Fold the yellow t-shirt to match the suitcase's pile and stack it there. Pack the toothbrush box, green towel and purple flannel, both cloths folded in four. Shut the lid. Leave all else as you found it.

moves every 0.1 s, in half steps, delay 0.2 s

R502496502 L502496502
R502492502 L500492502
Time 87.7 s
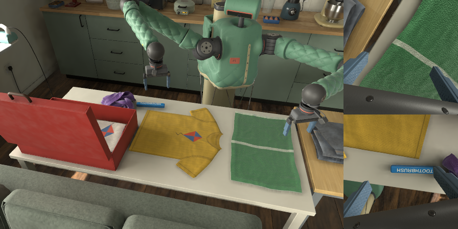C541 R480700538500600500402500481110e435624655 L646710461500600500402500480110e737671549

R500482502e495490484 L500482502e490490495
R500466504e495472486 L500468504e492474495
R502452504e497460484 L502452504e492462495
R502442504e497460486 L502444504e490458495
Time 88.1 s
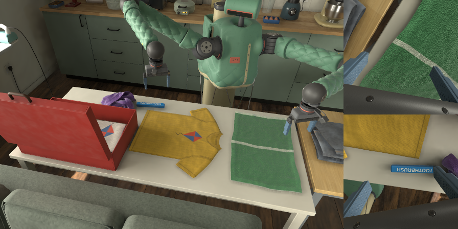C541 R480698538500600500402500481110e435623655 L646708461500600500402500480110e737670549

R500448502e497462484 L502448502e490460495
R500452502e495464484 L500452502e490462493
R502456502e495464482 L500456502e490464493
R502456502e495462482 L502456502e490464495
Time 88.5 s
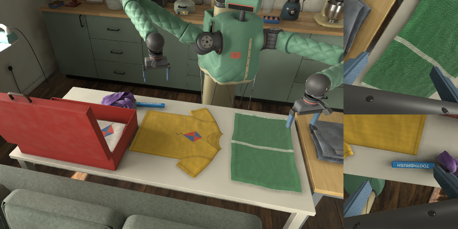C541 R480687538500600500402500481110e435614655 L646697462500600500402500480110e737660549

R502456504e497462484 L502456502e492462495
R502456504e495464484 L502456504e492464495
R502454504e495464482 L502454504e490464493
R500456502e495462482 L502456502e490464493
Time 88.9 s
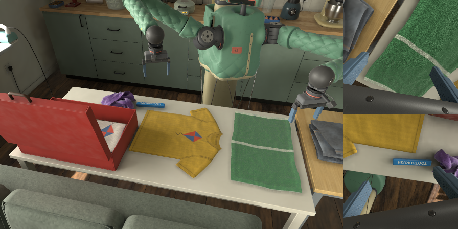C541 R480679538500600500402500481110e435605655 L646688461500600500402500480110e737651549

R500462502e495462480 L500462502e490464493
R502474502e495470480 L500474502e492474495
hold
hold
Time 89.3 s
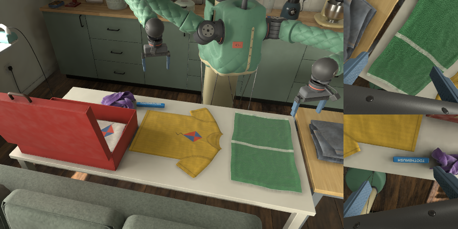C541 R480671538500600500402500481110e435596655 L646680461500600500402500481110e737642549

hold
hold
hold
L502496504 B500499499
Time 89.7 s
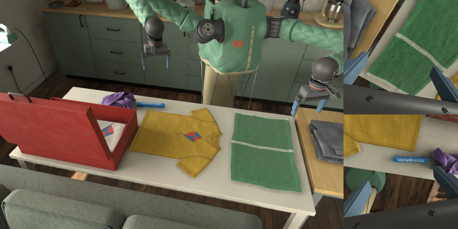C541 R480670538500600500402500481110e435594655 L646680461500600500402500480110e737641549

B499494494
B497486487
B495478480
B493470473
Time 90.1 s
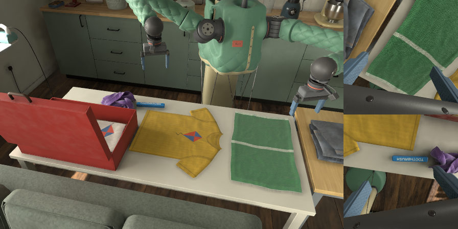C541 R478670539500600500402500482110e434594656 L643680461500600500402500482110e735641548

B491463466
B489457460
B488453456
B488451454
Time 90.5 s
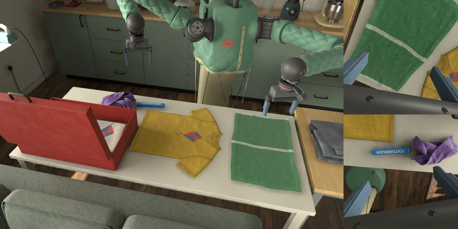C541 R452670552500600500400500490110e421594670 L610680460500600500400500490110e713640539

B488450453
B488449453
B488452456
B489455458
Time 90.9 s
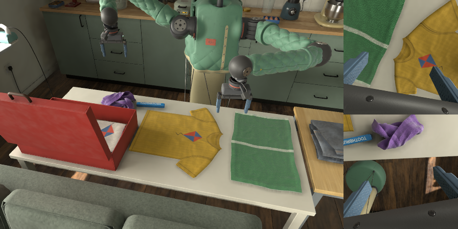C541 R416670576500600500400500504110e401594697 L560680463500600500400500504110e673641528

B490460462
B492466467
B494473475
B496481483
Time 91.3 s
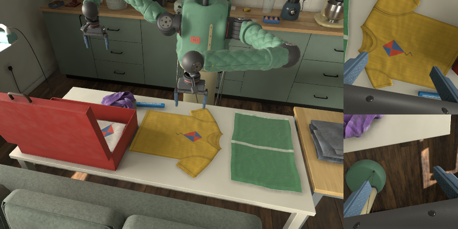C541 R387670600500600500401500516110e387594723 L517680472500600500401500515110e637641522

B497490490
hold
hold
hold
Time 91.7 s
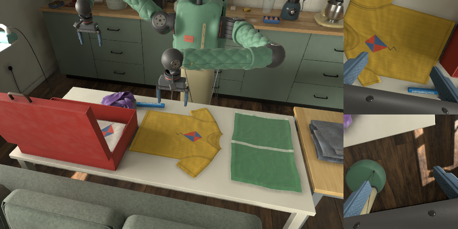C541 R377670610500600500402500520110e381594735 L501680476500600500402500520110e620641521

hold
hold
L500496504
R504498502
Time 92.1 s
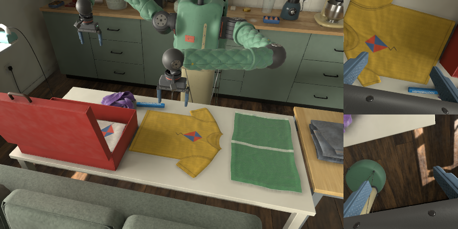C541 R378670610500600500402500520110e381594736 L502680476500600500402500520110e619641521

R504498500500498500500
R502502498498498498500e479522487
R498506498498498496500e475530488
R498508498498496496500e475532486
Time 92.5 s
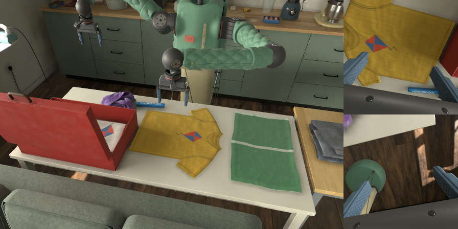C541 R378671610500600500402500519110e381594736 L502680476500600500402500520110e619641521

R498510494498494496500e471536484
R498512492498494496500e467544484
R497516490498494496500e465548482
R499520488496492494500e463556480
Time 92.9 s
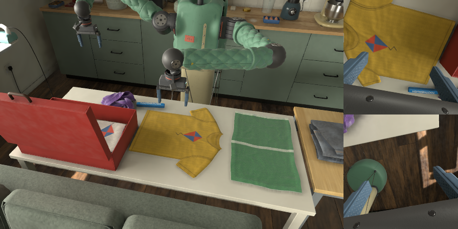C541 R377673609504600498401504516110e377600736 L502680476500600500402500520110e619641521

R499520484496490494500e461562478
R499522482496490494500e460564474
R501526478496490492500e458572471
R502526474496488492500e458574467
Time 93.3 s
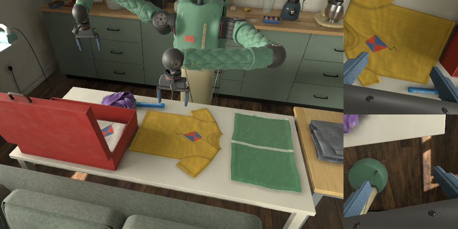C541 R376678605508600496401508510110e372610735 L502680476500600500402500520110e619641521

R504528470496486492500e457576461
R508528465494484492500e459578456
R512528459494482492500e459582450
R515528457496482494500e460582442
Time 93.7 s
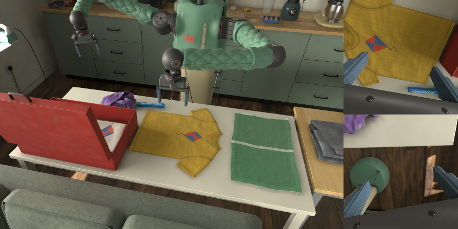C541 R376685599515599494401515500110e365623730 L502680476500600500402500520110e619641521

R519528451496482494500e462580436
R523526448494480494500e466580432
R526524442494478494500e467578422
R532522438494476496500e469578416
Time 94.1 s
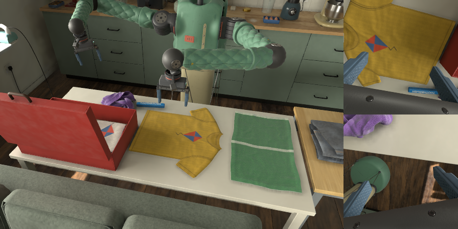C541 R379691589521598493403520486110e358638721 L502680476500600500402500520110e619641521

R536520436494476496500e474570409
R540516435494476498500
R544514431496476498500
R548510429494474500500e485558395
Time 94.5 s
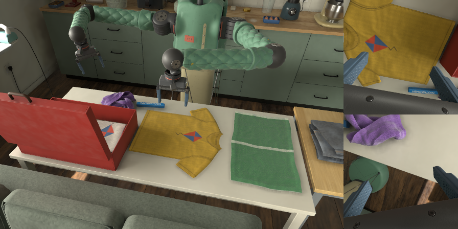C541 R385696576525596492407522469110e352652707 L502680476500600500402500520110e619641521

R552506429494474500500e489548392
R554500431494474502500e495540392
R558496430494472502500e499536390
R560496432496472504500e503524390
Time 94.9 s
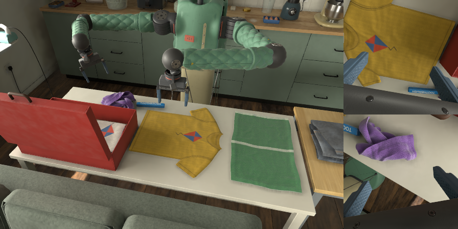C541 R395699561527596494415521451110e350663688 L502680476500600500402500520110e620640521

R560494436498474506500e507516389
R558490438497476508500e511512393
R559488442497476508500e516508395
R561486446498476508500e518502399
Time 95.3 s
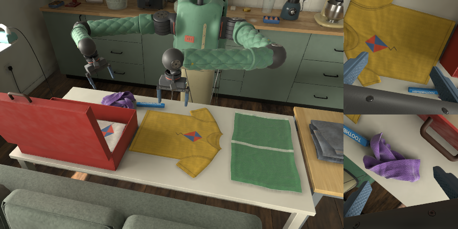C541 R407699546524597497426517435110e350667666 L502680476500600500402500520110e620640521

R559484448498476508500e520496403
R557482450497478510500e524492404
R555480455497480510500e525492412
R556478459499480510500e527488414
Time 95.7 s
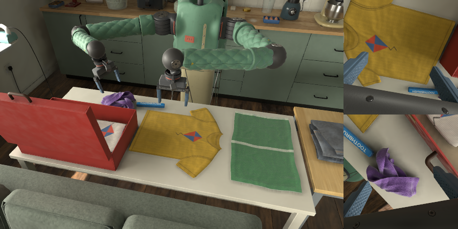C541 R419697534518598500438512423110e353667647 L502680476500600500402500520110e620640522

R552480463499480510500e527486420
R548480465499482510500e528482426
R544478469499484510500e526482434
R542478473498486508500e526482438
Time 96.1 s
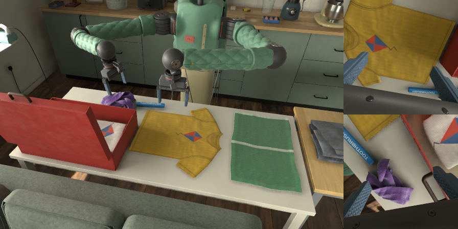C541 R430693525511599501449506414110e358663631 L502680476500600500402500520110e620640521

R537482478498488508500e525490446
R533482480498490508500e523488452 L502496502
R529484484498490506500e520488461
R525486486498492506500
